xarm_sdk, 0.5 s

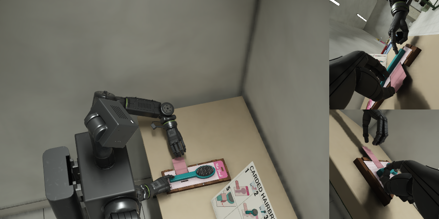R 277 119 15, 42 9 -90, 83 37 42, 0, tips 28 66 80, 24 94 101, 4 34 54, -8 31 50, -18 32 46. L 366 259 45, 22 -54 -81, 14 84 -52, 21, tips 13 -21 104, 17 -55 105, 4 -55 105, -10 -56 103, -23 -58 92. Base. Camera 75 -803 1762, 13 60 -79, 97 -23 -1
right.set_servo_cartesian([277.4, 118.8, 15.2, 154.9, 4.7, 112.0])
right.set_gripper_position(0)
right.move_thumb(27.9, 65.6, 79.5)
right.move_index(24.3, 94.4, 100.6)
right.move_middle(4.4, 33.7, 53.7)
right.move_ring(-8.3, 31.4, 49.7)
right.move_little(-18.4, 31.7, 45.5)
left.set_servo_cartesian([365.5, 258.7, 45.0, -147.3, 15.4, -179.8])
left.set_gripper_position(220)
left.move_thumb(12.8, -21.4, 104.4)
left.move_index(17.4, -54.6, 105.0)
left.move_middle(3.9, -55.2, 105.5)
left.move_ring(-10.4, -56.0, 102.6)
left.move_little(-23.4, -58.0, 91.7)
base.move(0.0, 0.0, 0.0)

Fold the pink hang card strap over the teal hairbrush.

right.set_servo_cartesian([277.1, 118.7, 13.6, 155.3, 4.8, 112.0])
right.move_thumb(27.9, 65.9, 79.9)
right.move_index(24.4, 86.1, 104.0)
right.move_middle(4.5, 33.9, 54.0)
right.move_ring(-8.2, 32.1, 48.9)
right.move_little(-18.2, 31.7, 45.4)
left.set_servo_cartesian([364.5, 262.6, 17.0, -147.1, 15.3, -179.8])
left.set_gripper_position(212)
left.move_thumb(12.8, -23.0, 104.7)
left.move_index(17.4, -56.1, 105.4)
left.move_middle(2.9, -55.3, 105.5)
left.move_ring(-10.4, -55.9, 102.6)
left.move_little(-23.4, -57.8, 91.6)
